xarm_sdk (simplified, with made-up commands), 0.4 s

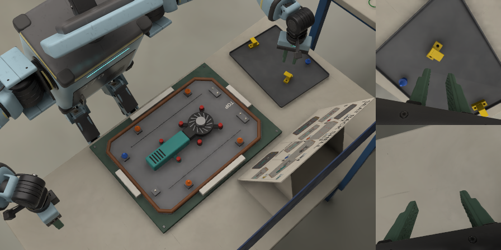R 392 -422 136, 0 0 -100, -100 2 0, 70. L 469 566 88, 0 0 -100, -85 -53 0, 26. Base. Camera 999 -371 1438, -38 31 -87, 67 74 -3
right.set_servo_cartesian([392.1, -421.6, 136.3, -179.7, 0.1, -91.0])
right.set_gripper_position(539)
left.set_servo_cartesian([469.2, 566.2, 88.3, 179.9, -0.2, -58.0])
left.set_gripper_position(203)
base.move(0.0, 0.0, 0.0)

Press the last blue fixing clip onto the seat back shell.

right.set_servo_cartesian([392.3, -421.5, 136.4, -179.8, 0.1, -91.0])
left.set_servo_cartesian([489.0, 655.0, 70.5, 180.2, 0.0, -58.0])
